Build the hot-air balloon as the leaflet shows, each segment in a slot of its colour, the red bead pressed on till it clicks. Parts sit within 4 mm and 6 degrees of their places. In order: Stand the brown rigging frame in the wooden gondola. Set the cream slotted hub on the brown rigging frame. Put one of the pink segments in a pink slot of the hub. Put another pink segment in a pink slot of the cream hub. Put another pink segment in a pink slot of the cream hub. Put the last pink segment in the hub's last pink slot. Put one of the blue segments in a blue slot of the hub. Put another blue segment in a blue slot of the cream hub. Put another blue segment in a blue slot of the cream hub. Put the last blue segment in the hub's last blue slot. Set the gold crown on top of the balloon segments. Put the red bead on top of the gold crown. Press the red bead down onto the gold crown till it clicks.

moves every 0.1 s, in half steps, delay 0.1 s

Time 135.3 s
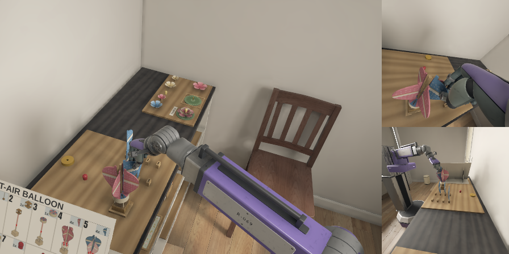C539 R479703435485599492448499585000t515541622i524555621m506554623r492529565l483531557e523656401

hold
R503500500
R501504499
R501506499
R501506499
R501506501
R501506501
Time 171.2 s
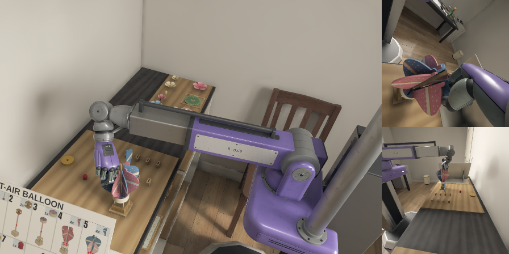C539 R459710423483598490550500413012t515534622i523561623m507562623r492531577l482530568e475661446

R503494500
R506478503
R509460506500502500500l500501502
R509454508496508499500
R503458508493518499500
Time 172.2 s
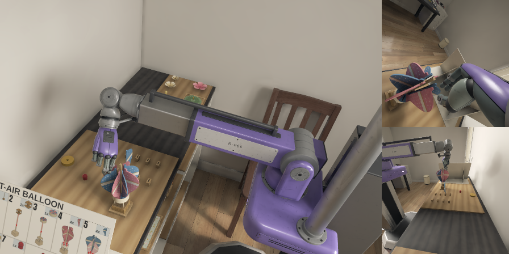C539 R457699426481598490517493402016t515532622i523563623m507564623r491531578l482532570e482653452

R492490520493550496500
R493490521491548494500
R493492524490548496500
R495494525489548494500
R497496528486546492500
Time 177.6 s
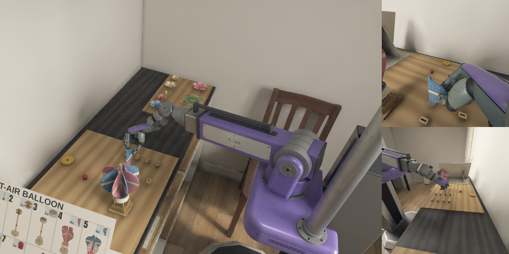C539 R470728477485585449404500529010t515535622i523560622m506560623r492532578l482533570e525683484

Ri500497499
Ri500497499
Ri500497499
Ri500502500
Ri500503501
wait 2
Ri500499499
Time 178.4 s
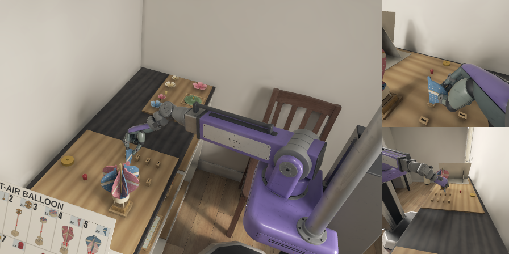C539 R470728477485585449404500529010t515535622i523559622m506560623r492532578l482533570e525683484

Ri500496499
Ri500499500
Ri500502500
Ri500502500
Ri500498499
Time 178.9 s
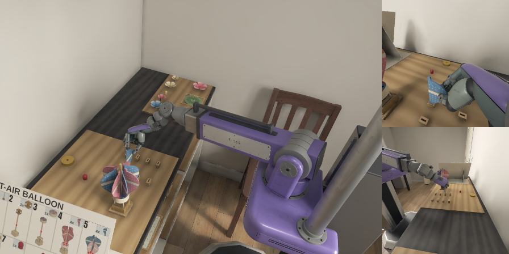C539 R470728477485585449404500529009t515535622i523558622m506560623r492532578l482533570e525683484

Ri500498499
Ri500501500
Ri500503501
hold
hold
hold
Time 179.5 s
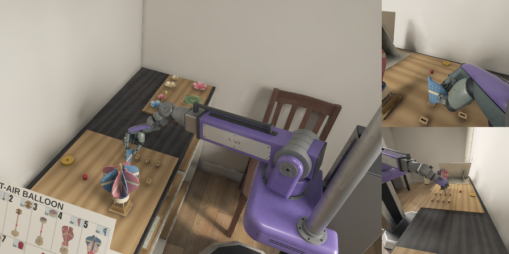C539 R470728477485585449404500529010t515535622i523560622m506560623r492532578l482533570e525683484

Ri500499500
hold
hold
Ri500497499
Ri500496499
hold
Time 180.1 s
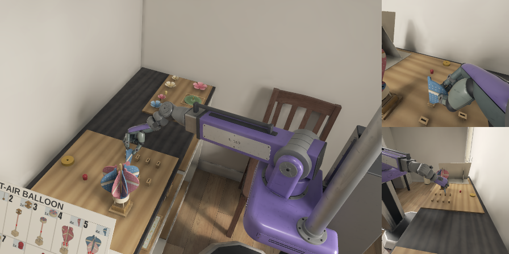C539 R470728477485585449404500529009t515535622i523557622m506560623r492532578l482533570e525683484

Ri500502500
Ri500502500
Ri500503501
Ri500503501
hold
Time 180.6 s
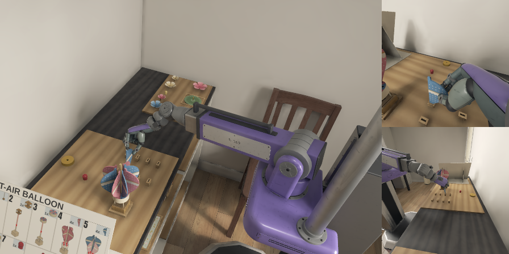C539 R470728477485585449404500529009t515535622i523559622m506560623r492532578l482533570e525683484

Ri500499499
Ri500496499
Ri500499499
Ri500502500
Ri500502501
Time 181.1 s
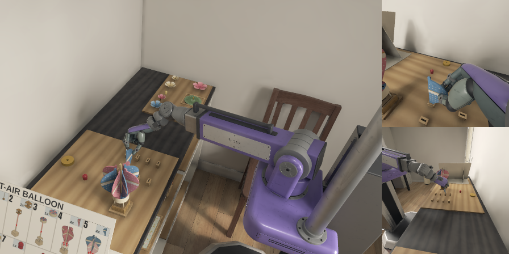C539 R470728477485585449404500529009t515535622i523558621m506560623r492532578l482533570e525683484

Ri500502501
hold
Ri500499499
Ri500496499
Ri500499499
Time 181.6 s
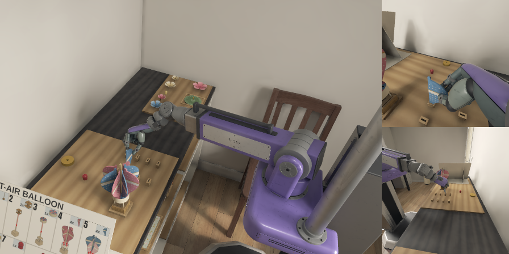C539 R470728477485585449404500529010t515535622i523559622m506560623r492532578l482533570e525683484

R501492501i500501500
R501478501
R501464501i500502501
R501458501
R501456501
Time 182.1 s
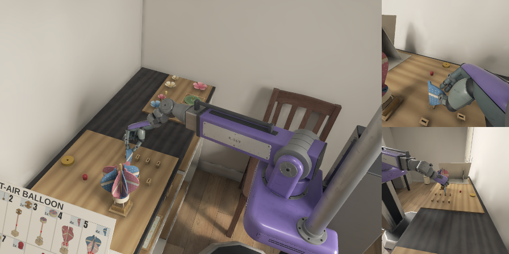C539 R470723478485585449404500529010t515535622i523560622m506560623r492532578l482533570e525680484

R501460501i500498499
R501470501i500496499
R503486500i500499499
Ri500501500
hold
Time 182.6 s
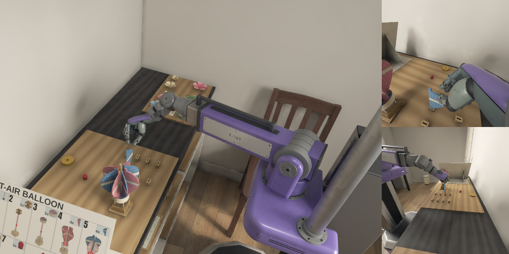C539 R470716478485585449404500529009t515535622i523558621m506560623r492532578l482533570e526673484

Ri500502501
hold
hold
Ri500498499
Ri500496499
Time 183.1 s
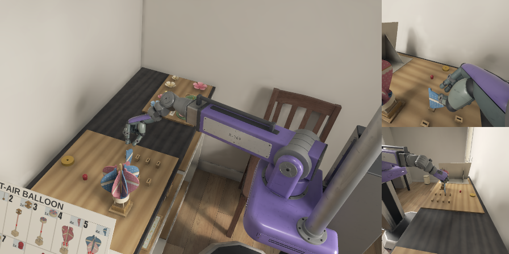C539 R470716478485585449404500529010t515535622i523560622m506560623r492532578l482533570e526673484

Ri500498499
Ri500501500
hold
Ri500502501
hold
hold
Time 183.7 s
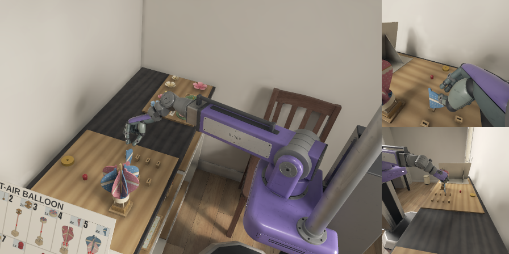C539 R470716478485585449404500529010t515535622i523559622m506560623r492532578l482533570e526673484

Ri500498499
Ri500496499
Ri500498499
Ri500502500
hold
Ri500503501
Ri500502501
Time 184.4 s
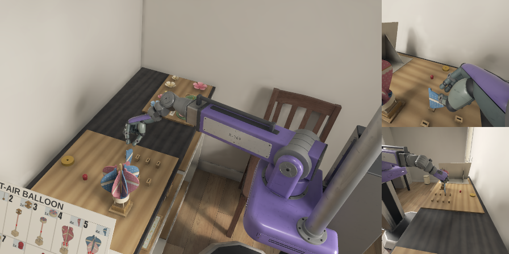C539 R470716478485585449404500529010t515535622i523559622m506560623r492532578l482533570e526673484

hold
Ri500499500
Ri500498499
Ri500497499
hold
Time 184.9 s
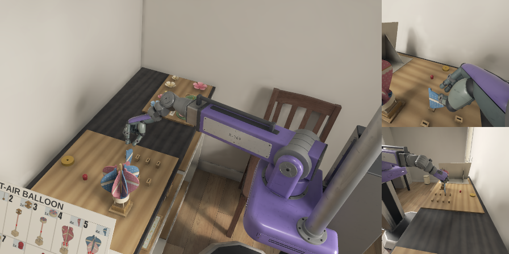C539 R470716478485585449404500529010t515535622i523560622m506560623r492532578l482533570e526673484

R500496497500498500500i500501500
R496492487501488499500i500502501
R490484473501476499500
R481476453503464497500
R475466437504456499500i500498499
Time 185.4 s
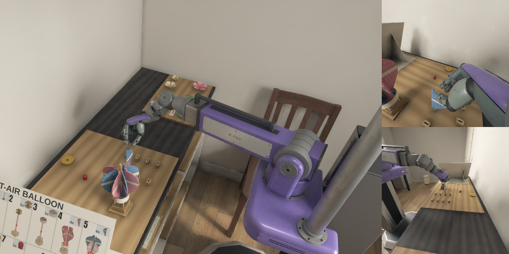C539 R469715475490585449402501521010t515535622i524560622m506560623r492532578l482533570e523672484

R473460425504454499500i500496499
R473460422503454497500i500498499
R474462421503452497500i500501500
R477466424503452497500
R478472428503454497500i500503501
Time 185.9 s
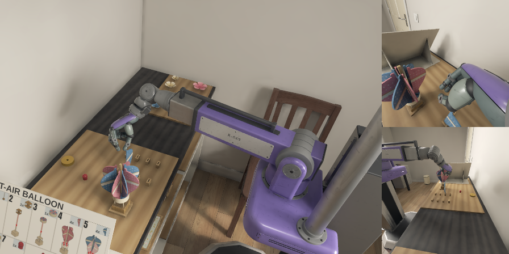C539 R463706456512588453402503481009t515535622i524557621m506560623r492532578l482533570e506663477

R481480439503458497500
R491488455501466499500
R501498467500476500500i500499500
R508506474500488500500
R511508480
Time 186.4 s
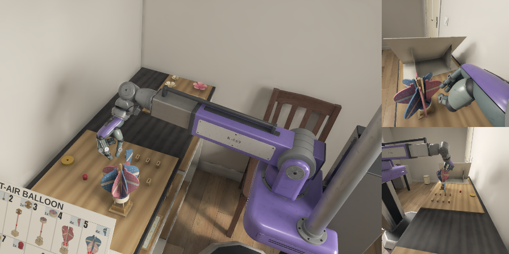C539 R459702442528588463414506450010t515535622i524560622m506560623r492532578l482533570e491658469

R510504490i500496499
Ri500496499
Ri500496499
Ri500497499
hold
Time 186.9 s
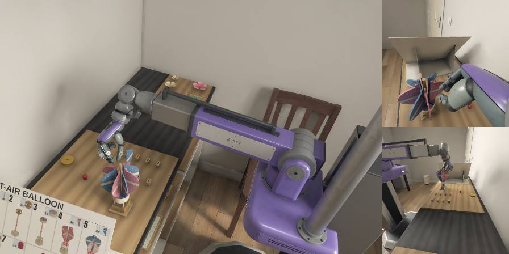C539 R461703440529588463415506448007t515535622i524555621m506560623r492532578l482533570e492660467

Ri500498499
Ri500499500
Ri500506501
hold
Ri500502500
Ri500503501
Ri500503501
Ri500502501
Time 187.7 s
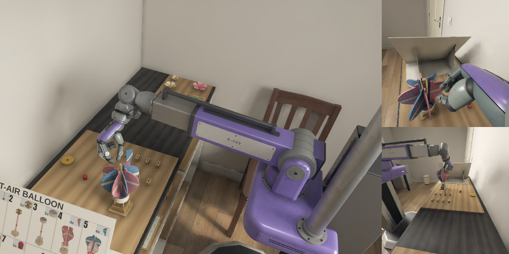C539 R461703440529588463415506448010t515535622i524560622m506560623r492532578l482533570e492660467

Rt500499500
Ri500499500
Ri500497499
Ri500496499
Ri500498499
Ri500501500
hold
Ri500503501
hold
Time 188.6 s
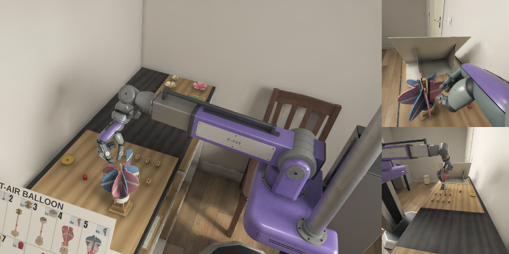C539 R461703440529588463415506448011t515534622i524559622m506560623r492532578l482533570e492660467

hold
Ri500499500
hold
Ri500498499
Ri500496499
Ri500498499
Ri500502500
Ri500503501
Ri500503501
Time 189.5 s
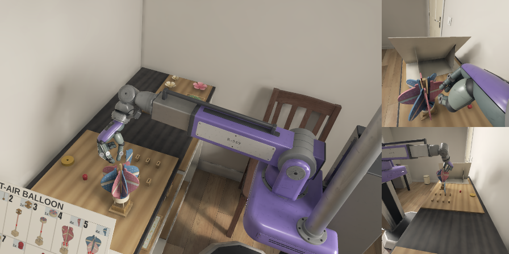C539 R461703440529588463415506448009t515534622i524557621m506560623r492532578l482533570e492660467

hold
Ri500499499
Ri500496499
Ri500498499
Ri500502500
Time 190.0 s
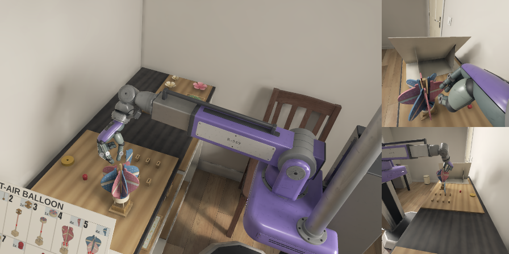C539 R461703440529588463415506448010t515534622i524557622m506560623r492532578l482533570e492660467

Ri500502501
Ri500503501
hold
Ri500499500
Ri500496499
Ri500495499
